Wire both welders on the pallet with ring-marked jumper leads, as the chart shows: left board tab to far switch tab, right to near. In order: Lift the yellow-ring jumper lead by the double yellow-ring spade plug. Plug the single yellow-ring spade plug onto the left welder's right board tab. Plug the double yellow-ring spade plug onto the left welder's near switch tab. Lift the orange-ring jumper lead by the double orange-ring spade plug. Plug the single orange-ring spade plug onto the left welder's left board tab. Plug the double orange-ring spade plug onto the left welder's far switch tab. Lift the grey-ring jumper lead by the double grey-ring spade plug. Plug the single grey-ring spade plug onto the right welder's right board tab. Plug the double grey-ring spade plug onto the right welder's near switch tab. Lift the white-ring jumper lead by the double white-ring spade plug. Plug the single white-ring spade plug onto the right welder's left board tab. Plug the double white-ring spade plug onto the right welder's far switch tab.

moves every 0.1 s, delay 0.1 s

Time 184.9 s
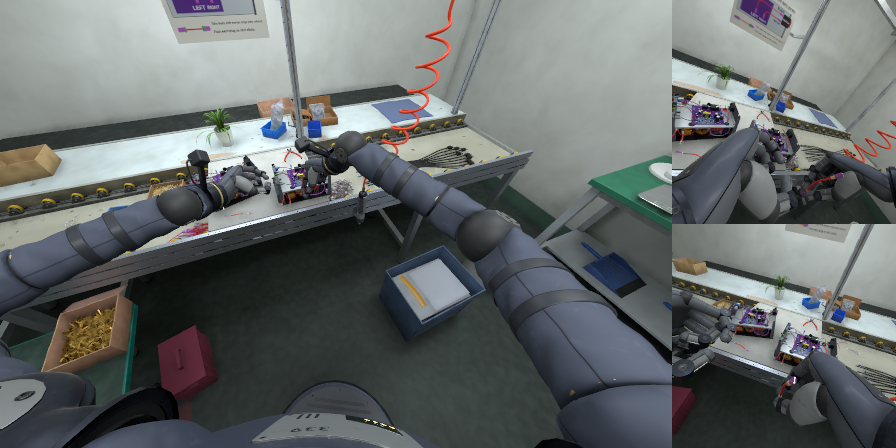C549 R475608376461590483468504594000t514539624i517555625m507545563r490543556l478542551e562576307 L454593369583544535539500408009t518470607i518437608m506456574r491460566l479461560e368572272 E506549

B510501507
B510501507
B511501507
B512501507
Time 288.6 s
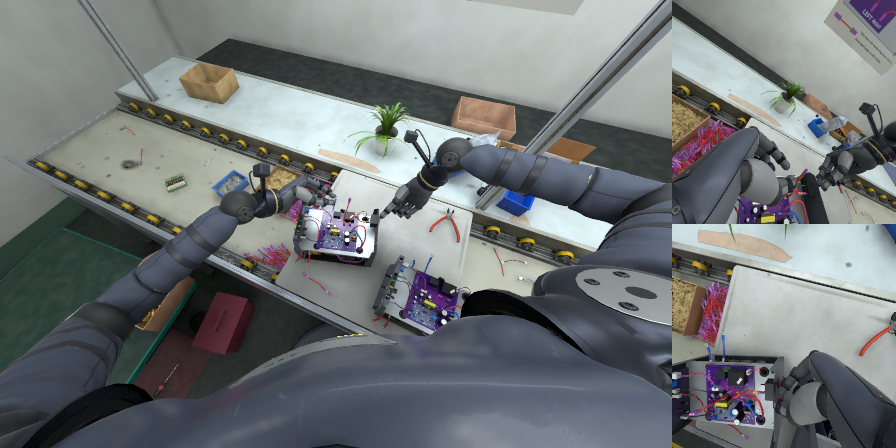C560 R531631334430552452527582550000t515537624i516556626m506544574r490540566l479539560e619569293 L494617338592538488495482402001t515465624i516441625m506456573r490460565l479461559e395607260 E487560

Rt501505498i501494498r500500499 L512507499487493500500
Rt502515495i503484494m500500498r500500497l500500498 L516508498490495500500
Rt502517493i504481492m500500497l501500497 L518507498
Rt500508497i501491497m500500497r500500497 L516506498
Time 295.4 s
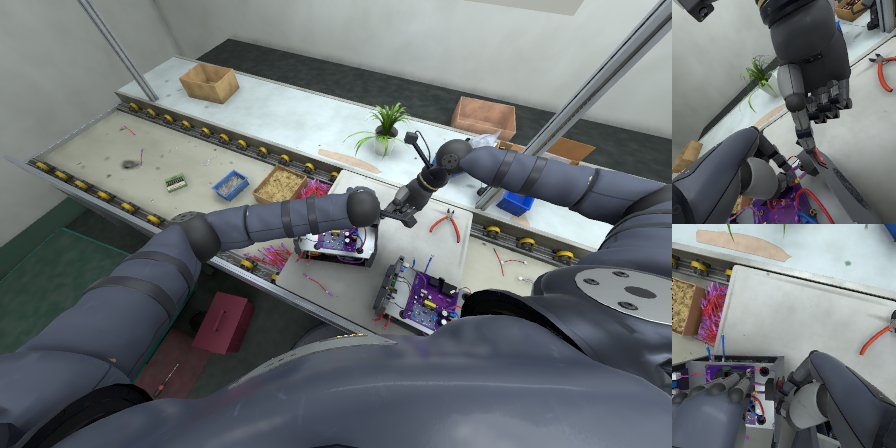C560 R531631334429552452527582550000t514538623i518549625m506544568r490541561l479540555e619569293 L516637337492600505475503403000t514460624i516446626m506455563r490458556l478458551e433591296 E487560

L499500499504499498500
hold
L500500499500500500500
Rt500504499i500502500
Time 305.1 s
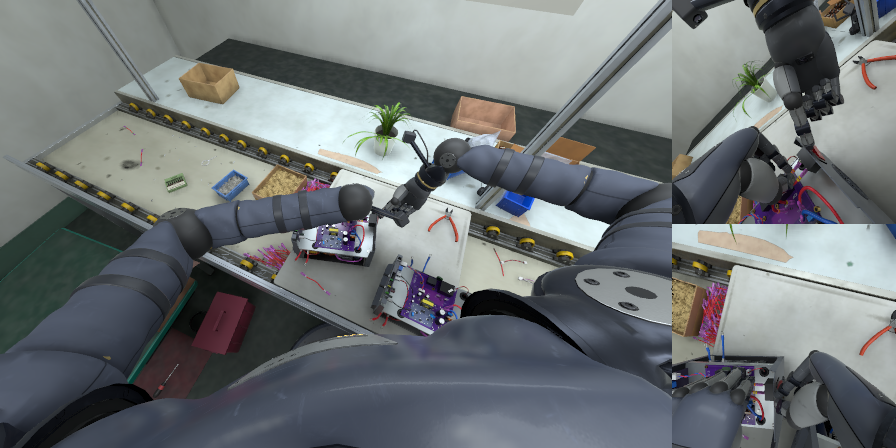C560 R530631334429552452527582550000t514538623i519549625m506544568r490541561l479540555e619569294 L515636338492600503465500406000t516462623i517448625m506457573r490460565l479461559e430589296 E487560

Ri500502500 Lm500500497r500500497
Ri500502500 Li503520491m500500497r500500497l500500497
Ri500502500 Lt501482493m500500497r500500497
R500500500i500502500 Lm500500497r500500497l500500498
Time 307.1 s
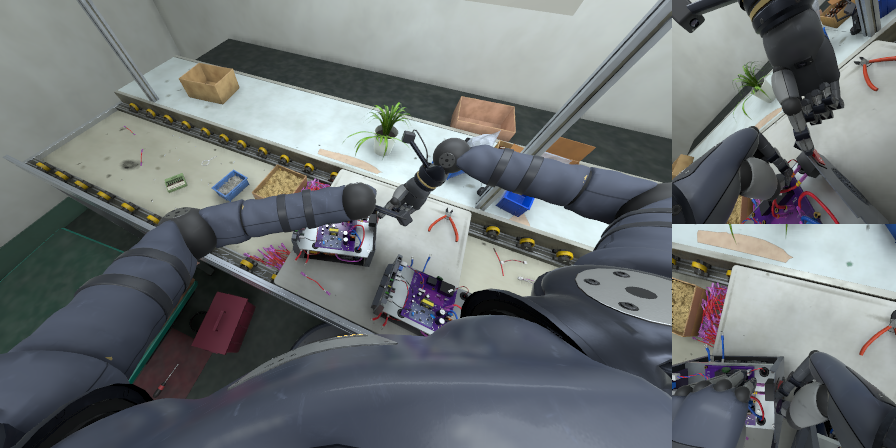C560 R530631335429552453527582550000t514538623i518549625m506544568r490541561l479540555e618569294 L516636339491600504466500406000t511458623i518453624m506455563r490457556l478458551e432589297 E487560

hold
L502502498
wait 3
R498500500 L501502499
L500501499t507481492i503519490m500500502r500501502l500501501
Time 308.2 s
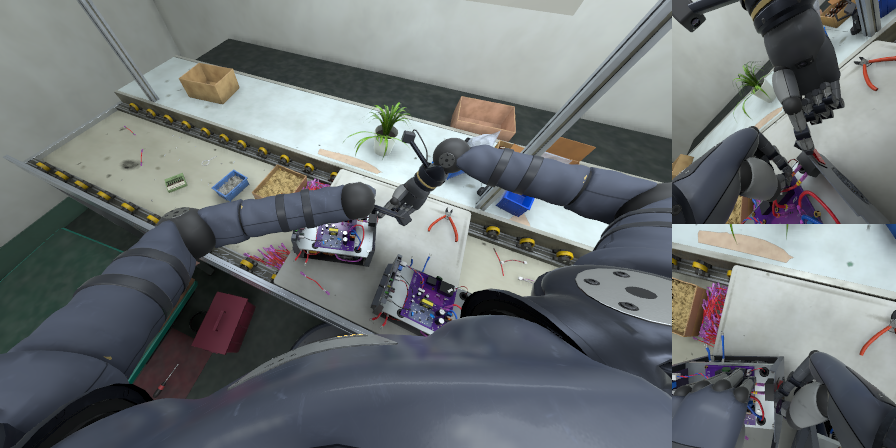C560 R530631335429552452527582550000t514538623i518549625m506544568r490541561l479540555e618569294 L515636339491600504465500406000t512458623i517451625m506456567r490459559l478459553e431589297 E487560

Lt503506502i500496501m500500502l500500502
Lt503507501m500500502l500500501
Lt502507502i500501500r500500501
Ri500502500 Lt502508502
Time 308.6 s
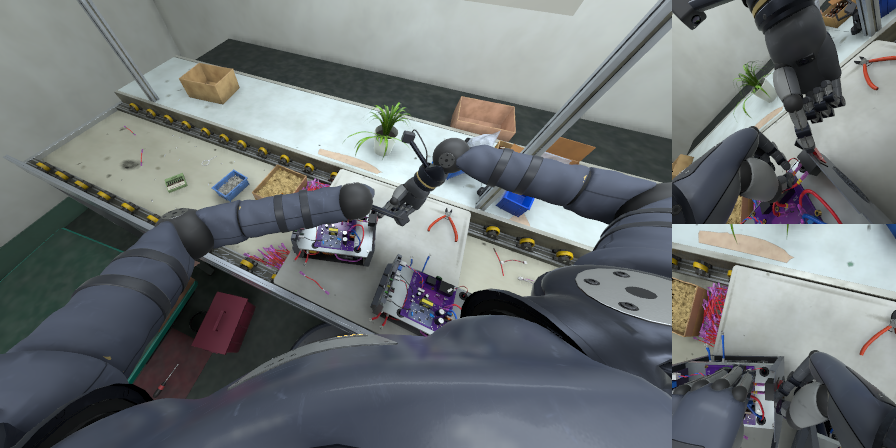C560 R530631335429552453527582550000t514538623i518549625m506544568r490541561l479540555e618569294 L515636339491600504465501406000t515461623i516441626m506456573r490460565l478461559e431589296 E487560

hold
hold
L500502499t502508502
L500501500
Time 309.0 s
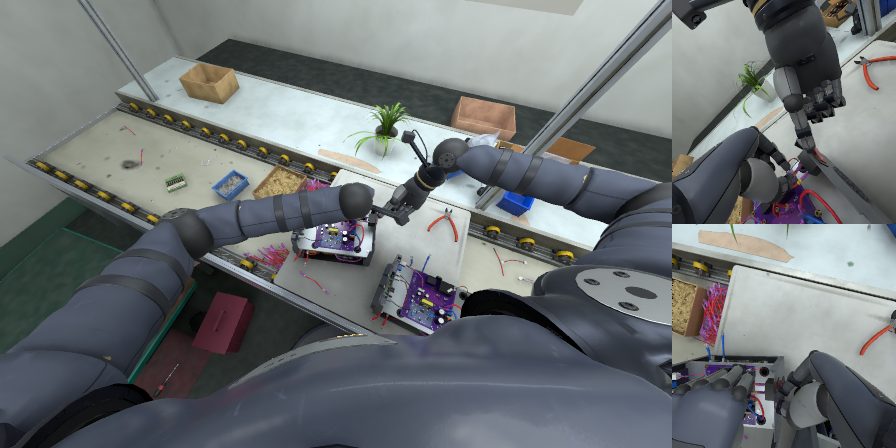C560 R530631335429552452527582550000t514538623i518549625m506544568r490541561l479540555e618569294 L515636339491600504465501406000t515462624i516442626m506456574r490460566l478461560e431589296 E487560

R498500500 L502501499
L503502499
hold
R498500500 L501502498
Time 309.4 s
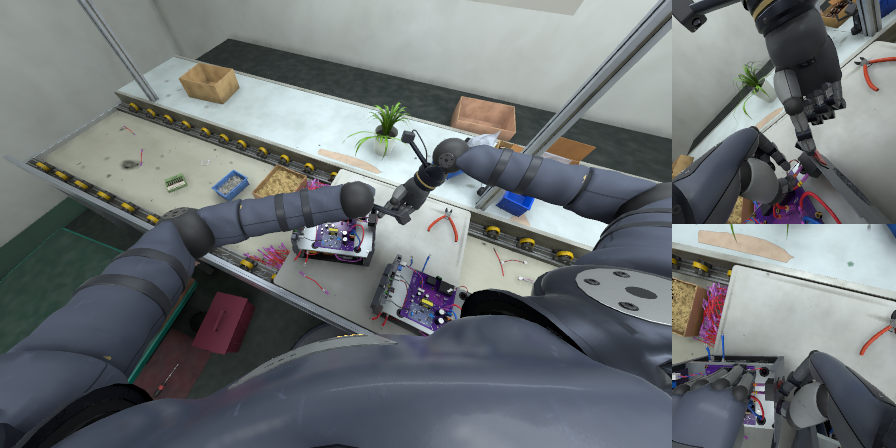C560 R530631335429552452527582550000t514538623i518549625m506544568r490541561l479540555e618569294 L515636339491600504465500406001t514465624i516442626m506456574r490460566l478461560e431589297 E487560

hold
hold
L500500499500495500500t504504502
R499500500 L498499499500489500500
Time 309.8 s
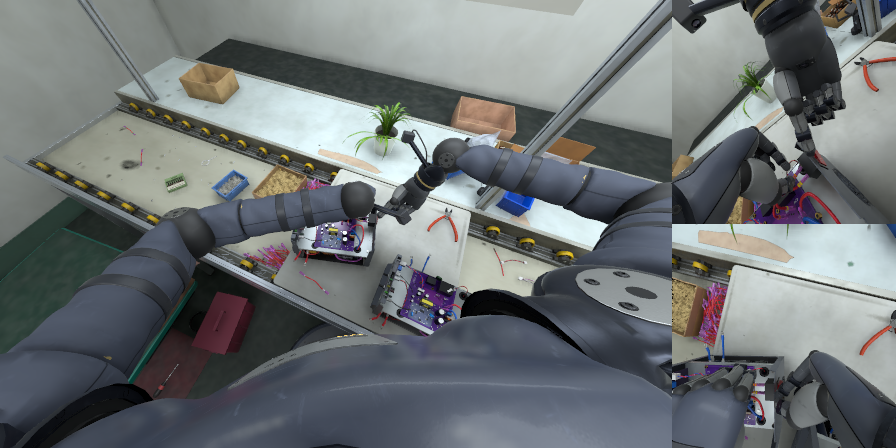C560 R530631335429552452527582550000t514538623i518549625m506544568r490541561l479540555e618569294 L515636339491600504465500406001t514465624i516442626m506456574r490460566l478461560e431589297 E487560

L498500498499487500500
L498501496499487500500t503503501
L499502497500491500500t502502500
L500503499500496500500t502501500e503500500
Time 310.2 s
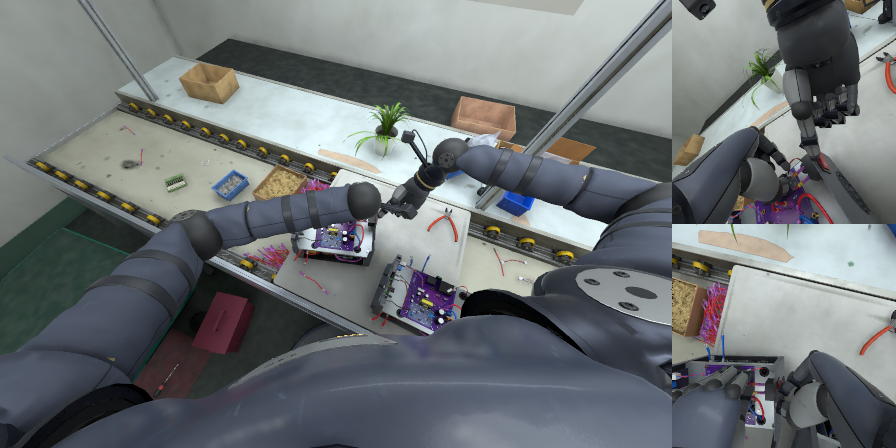C560 R530631334429552452527582550000t514538623i518549625m506544568r490541561l479540555e618569294 L514635338491600501482500402002t516467626i516442626m506456574r490460566l478461560e435590296 E487560

L500504501500498500500e501499501
L500505501t502501500
L500504501t501501500
Lt501500500
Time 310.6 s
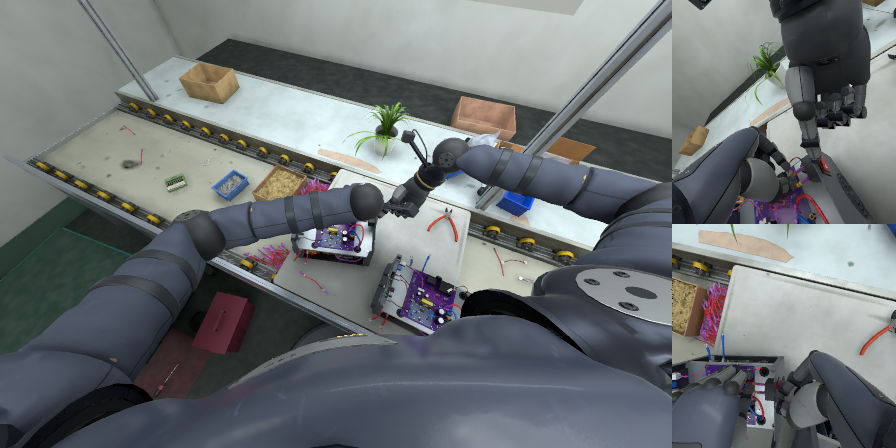C560 R530631335429552452527582550000t514538623i518549625m506544568r490541561l479540555e618569294 L514636339491600501486500401002t516466625i516442626m506456574r490460566l478461560e436590296 E487560

Ri500502500
Ri500502500 Lt501499499
Ri500502500 Lt501498499i501505500
Ri500502500 L500502499t500498500i501506500
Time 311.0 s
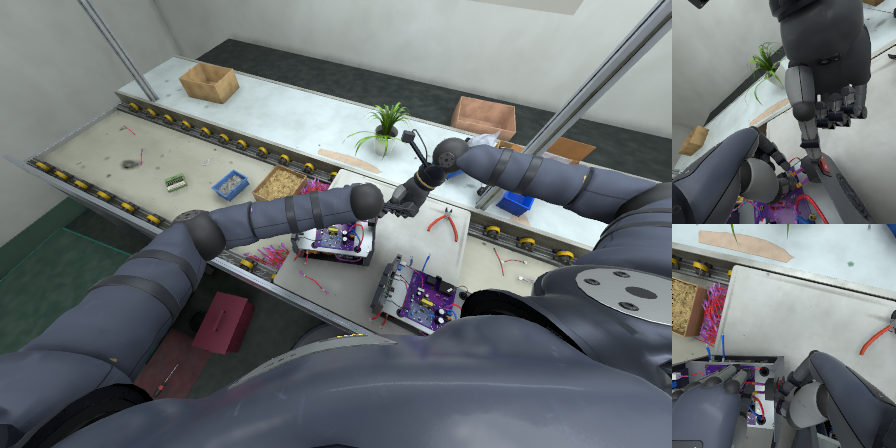C560 R530631335429552452527582550000t514538623i518549625m506544568r490541561l479540555e618569294 L514636339491600501486500401002t515466625i516442626m506456574r490460566l478461560e436590296 E487560

Ri500502500 L500502498t500499500i501506499
Ri500502500 Li501506498
Ri500502500 L499502499i500505499
Ri500502500 L500502498t501496499i500503499
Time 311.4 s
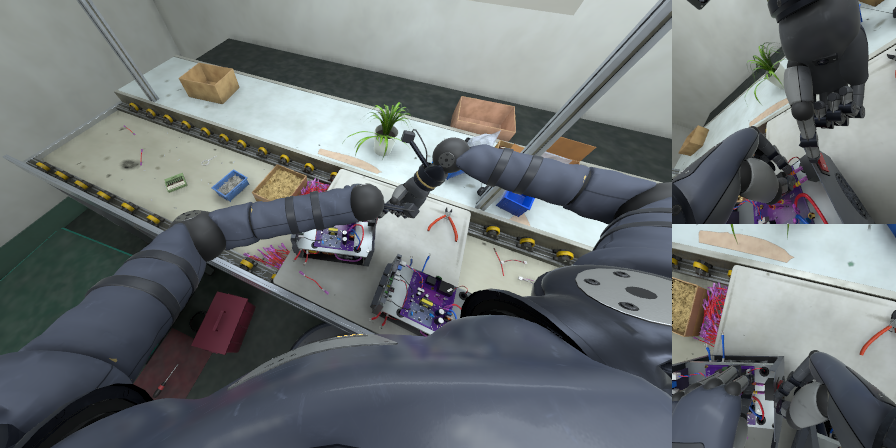C560 R529631335429552452527582550000t514538623i518549625m506544568r490541561l479540555e618569294 L514636339491600501486500401000t515465624i517448625m506456574r490460566l478461560e436590296 E487560

Ri500502500 Lt502488496i502510496m500500498r500500498l501499498
R499500500i500502500 L500502498t502481493i503517492m500500497r500500497
R498500500i500502500 L500501497t503480492i504519491m500500497r500500497l501500497
Rt501504499i500502500 Lm500500497r500500497l500500498
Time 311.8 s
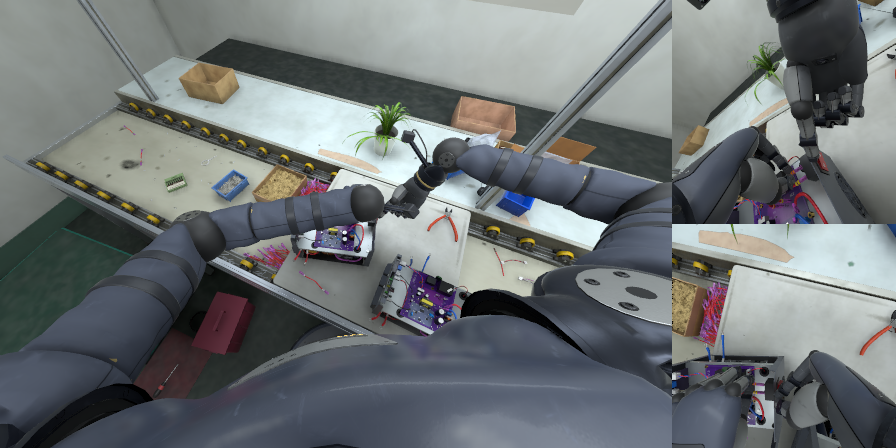C560 R529631335429552452527582550000t514538623i518549625m506544568r490541561l479540555e618569294 L514636338491600501487500401000t515464624i517449625m506456573r490460565l479461558e436591296 E487560

Ri500502500 Lt502481493m500500497r500500497l500500498
Ri500502500 Lm500500497r500500497l500500498
Lm500500497r500500497l501499498
Ri500502500 L501501499t503478491i504522489m500500497l501499498
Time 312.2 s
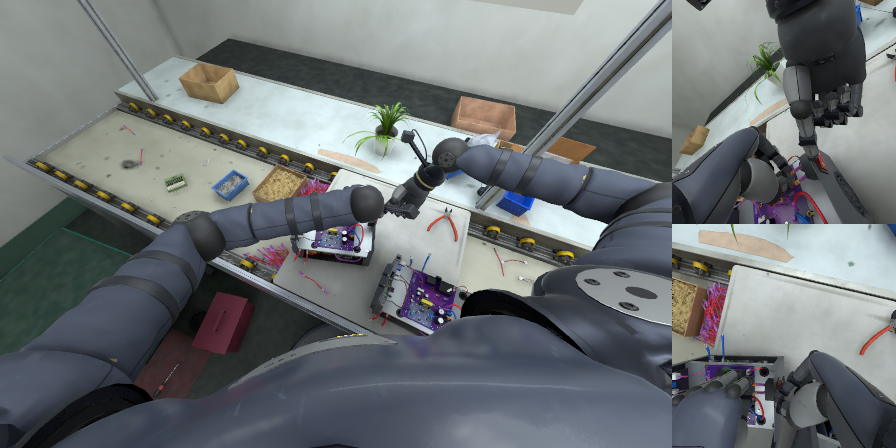C560 R529631335429552452527582550000t514538623i518549625m506544568r490541561l479540555e618569294 L514636338490600501487500401000t515463624i517449625m506456568r490460561l479460555e435591296 E487560

R498500500 L502501498t503476490i505524488m500500497r500499497l500499498
R497500500t500503499 L504501498m500500497l500500498
R496500500 L505501498r500499498l500499498
Ri500503500 L506501498500501499500i505524488m500499498
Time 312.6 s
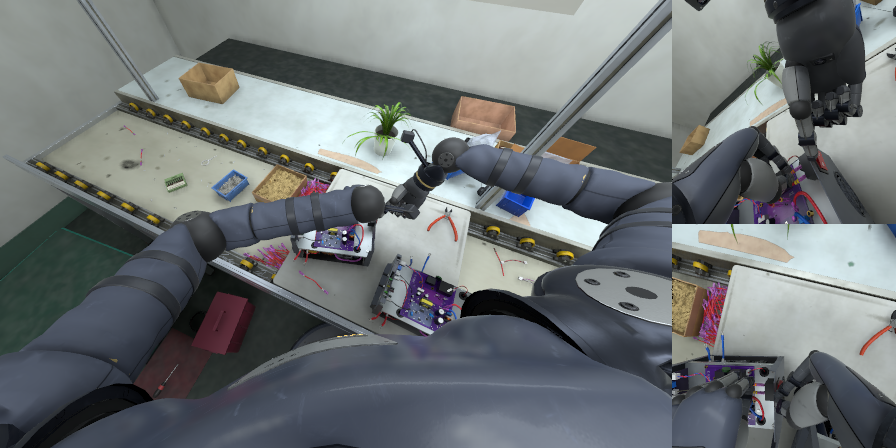C560 R529631335429552452527582550000t514538623i518549625m506544568r490541561l479540555e618570294 L514636338490600501487500401000t514461624i517450625m506456565r490459558l479459553e436591296 E487560

R496500500t501503499 L506501498t504477490r500499499l500499499
hold
Lr500499499
hold
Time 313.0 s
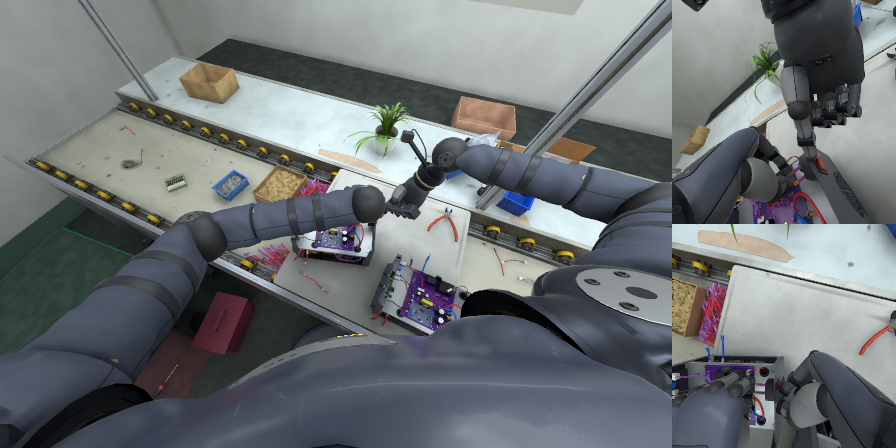C560 R529631335429553452528582550000t513538623i518549625m506544568r490541561l479540555e618570294 L515637338490599501487500401000t514461624i517450625m506455563r490458557l478458551e436591296 E487560

Lt504475489i505526487
R495500500 L507500497t504474488i505527486r499499500
R494500500 L508500497
L508500497t505472487i506528485
R493500500i501503500 L509500496
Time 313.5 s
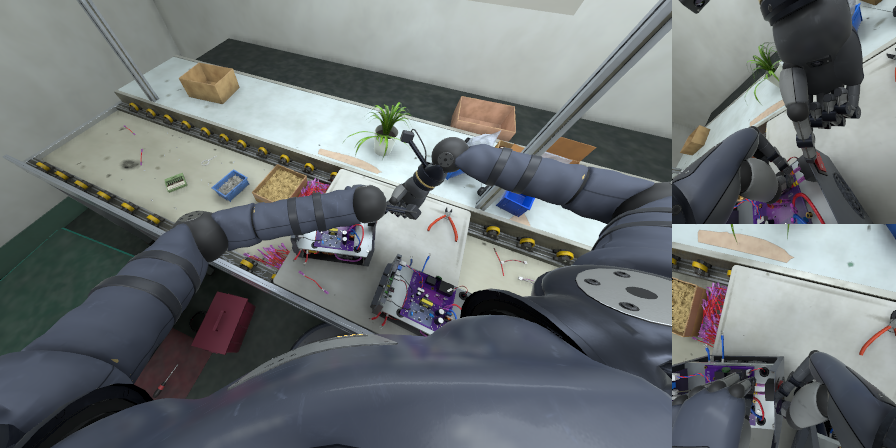C560 R529631335430553452528582550000t513538623i518549625m506544568r490541561l479540555e618570294 L515636338490599501487500401000t513462624i517450625m506455563r490457556l478458551e437591296 E487560

Ri501503500
Ri501503500
hold
hold
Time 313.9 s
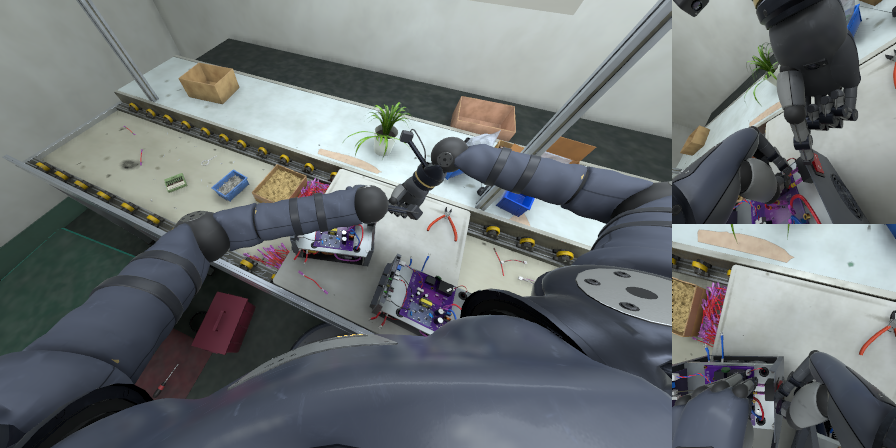C560 R529631335430553452528582550000t514538623i518549625m506544568r490541561l479540555e618570294 L515637338490599501487500401000t508461623i517450625m506455563r490457556l478458551e437591296 E487560

R493500500 L507500496500505499500t510470487i506531483
L508500496500509499500t510470486i506531482
R492500500 L508499496499510499500t511470486i507532482
L507500496499510499500t513471486i507532481
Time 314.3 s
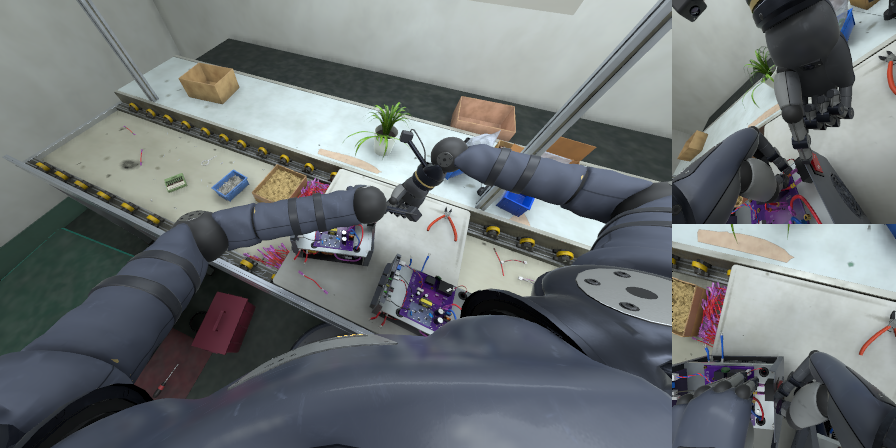C560 R529631335430553452528582550000t514538623i518548625m506544568r490541561l479540555e618570294 L516637338490599503482501402000t506459622i517450625m506455563r490457556l478458551e436590296 E487560

R492499500i500504501 L507500495500507498500
hold
Rt501503499
hold
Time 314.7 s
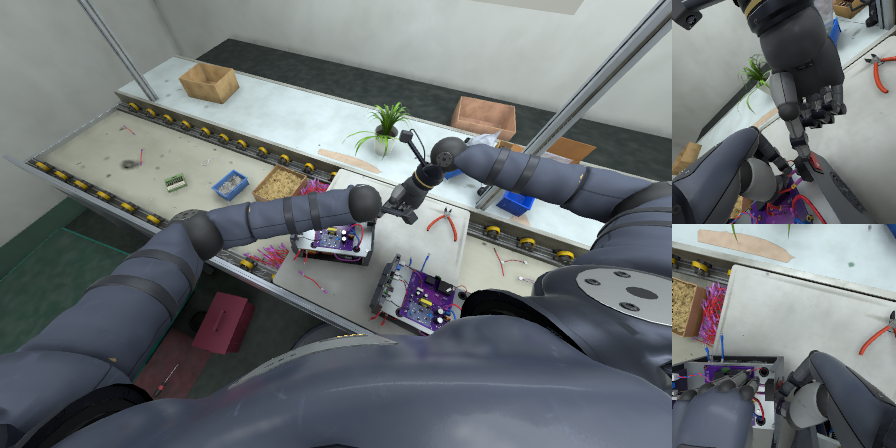C560 R529631335430553452528582550000t513538623i518548625m506544568r490541561l479540555e618570295 L516637338490599503474501403000t506458622i517451625m506455563r490457556l478458551e435590296 E487560

hold
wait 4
L507499495499502499500
hold
hold
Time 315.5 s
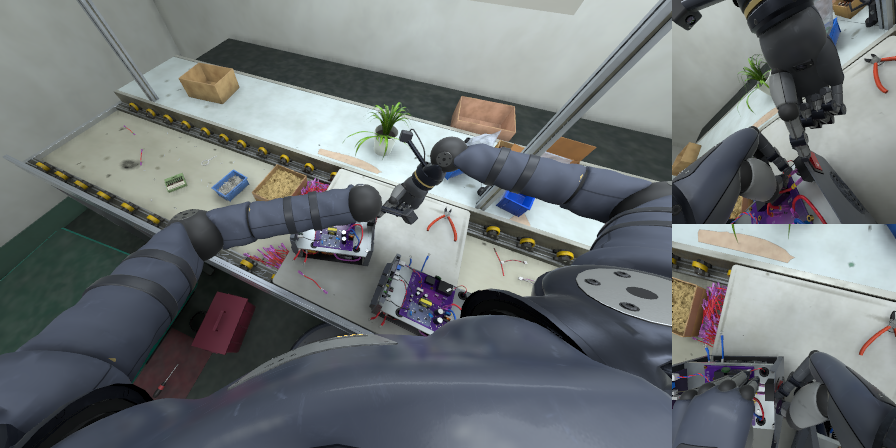C560 R529631335430553452528582550000t514538623i518549625m506544568r490541561l479540555e617570295 L516637338490599503474500403000t506458622i517451625m506455563r490457556l478458551e435590296 E487560

hold
hold
Rt500502499i501504501
hold
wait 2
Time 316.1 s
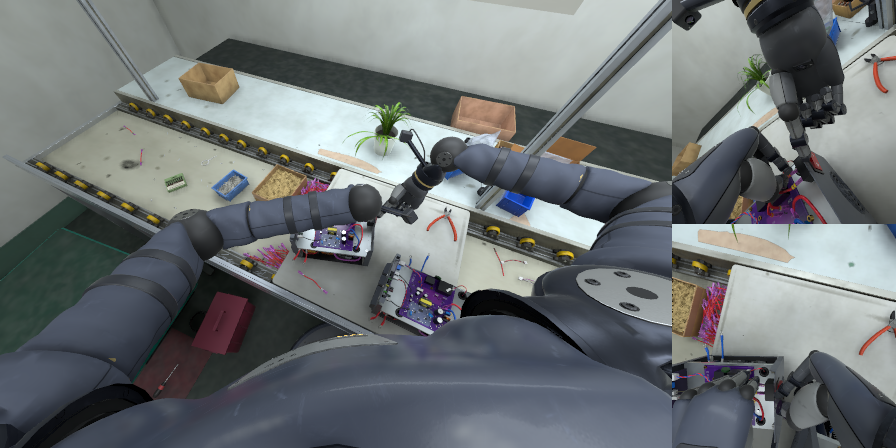C560 R529631335430553452528582550000t513537623i518549625m506544568r490541561l479540555e617570295 L516637338490599503474500403000t506458622i517451625m506455563r490457556l478458551e435590296 E487560

Rt501503499i501504500
L508500494
hold
Ri500504500
Ri500504500 Lt513471486
Ri500504500
hold
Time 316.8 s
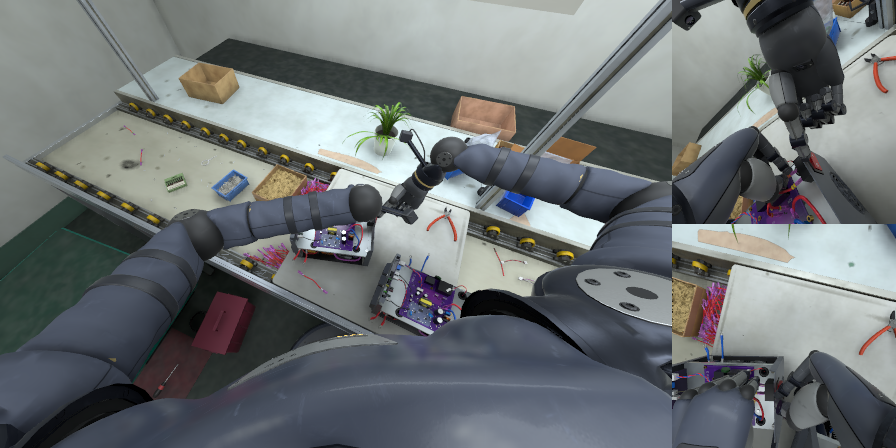C560 R529631335430553452528582550000t513538623i518548625m506544568r490541561l479540555e617570295 L516637338490599503474500403000t506458622i517451625m506455563r490457556l478458551e435590296 E487560

R494500500 L506499495t512472487i506530482
R496500500 L502500497499500498500t511481493i504520490m500501503r500501502l501501502
R497500500 L499500499499496498500t510496500i501502498m500501506r500502506l501501503
R498500500 L496500500500490499500t509505502i499493500m500502508r500502508l501502507e504500500
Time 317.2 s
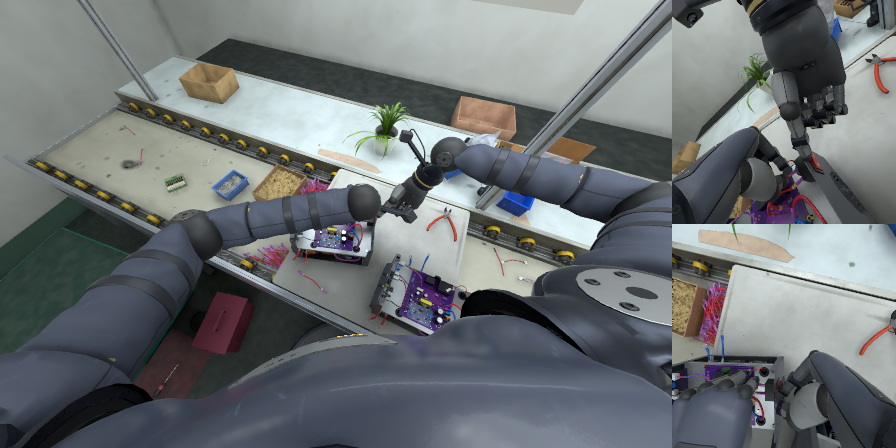C560 R529631335430552452527582550000t513538623i518548625m506544568r490541561l479540555e617570295 L516637339490599503475500403000t506458622i517451625m506455563r490457557l478458551e434590296 E487560

R499500500 L495500501500486500500t509505501i499492500m500501508
L496500501500485500500t508504501i498493500m500500506r500501504l500501504
Ri500503500 L498501500500486500500t506502501i499497501m500500502r500500502
R500500500i500503500 L499501500500492500500m500500501r500500501l500500501
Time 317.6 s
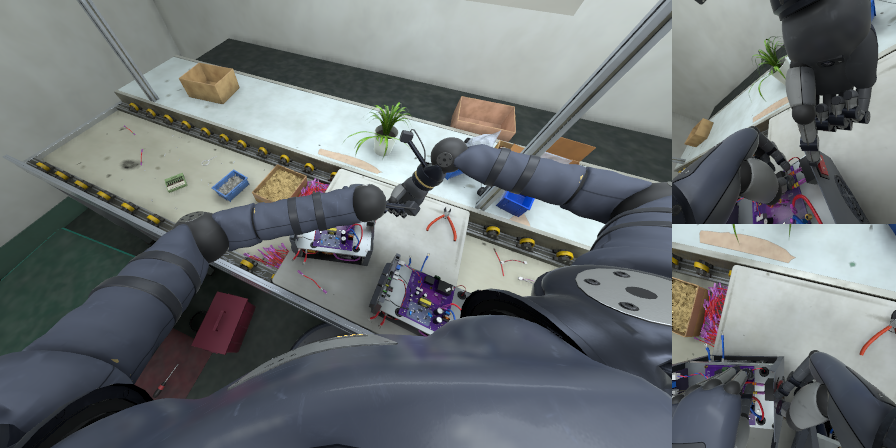C560 R529631335429552452527582550000t513538623i519549625m506544568r490541561l479540555e618570294 L514637339491600500496500400000t514464624i516442625m506457574r490460565l479461558e437591296 E487560

Ri500503500 Lt505502500i500501500l500500501
Rt501503499i500503500
Ri500503500
Ri500503500 Lt503501501
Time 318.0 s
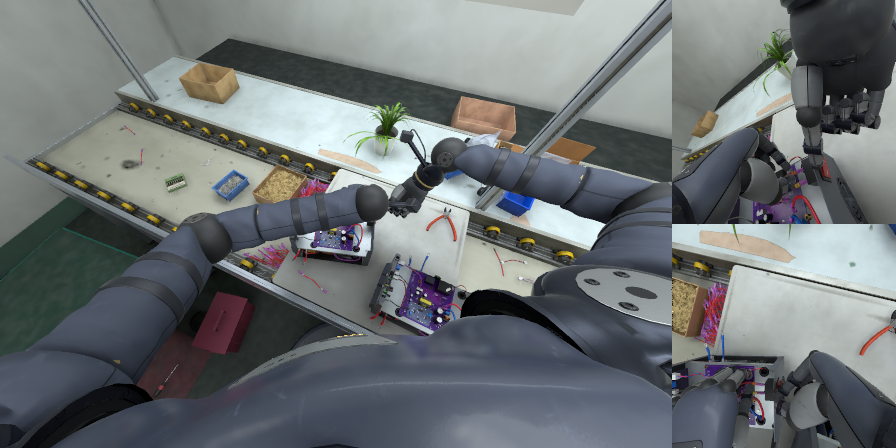C560 R529631335429552452527582550000t514538622i519549625m506544568r490541561l479540555e618570294 L513637339491600500500500400000t516464624i516443625m506457574r490460566l478461559e438592296 E487560

Ri500503500 L502500499t501503501i500504500
Ri500503500 L501500498t500502500
Ri500502500 Lt500502500i501505500
L501500498i501505500
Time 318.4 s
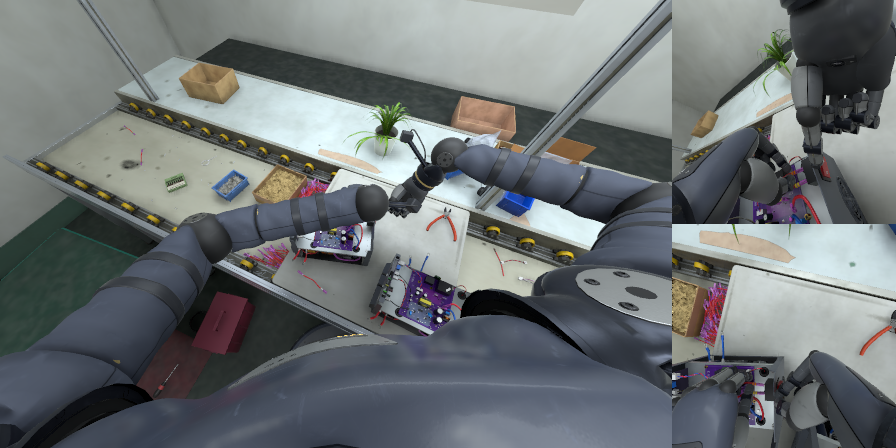C560 R529631335429552452527582550000t514538622i519549625m506544568r490541561l479540555e618570294 L513637339491600500500500400000t515464624i516446626m506457574r490460566l478461560e438592295 E487560

L501500497i501505499
L500500497i500505499
L500500497t500502501i500502500
Lt501495499i501508497m500500499r500500499l501500499
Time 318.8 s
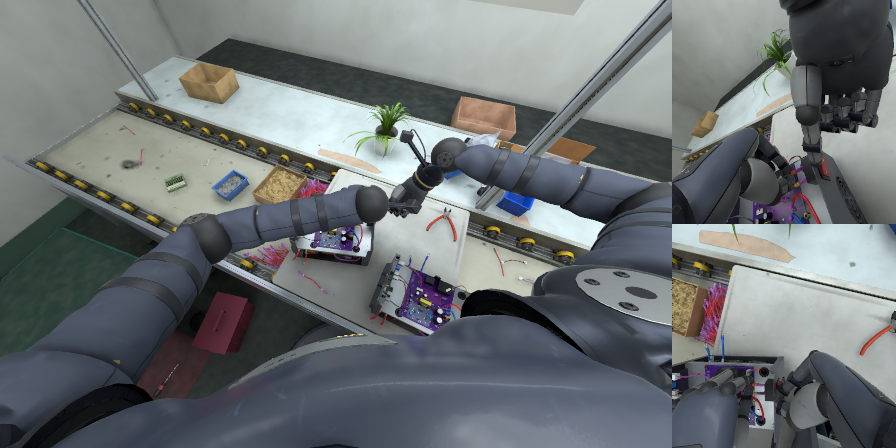C560 R529632335429552452527582550000t514538622i519549625m506544568r490541561l479540555e618570294 L513637338491600500500500400000t515464624i517448626m506457574r490460566l478461560e438592295 E487560

Lt502488496i503515494m500500497r500500497l501500497
Rt501503500 Lt502483494i504519492
L501500497t502482494i503519492m500500497r500500497l501500497
Lm500500497r500500497l501500498
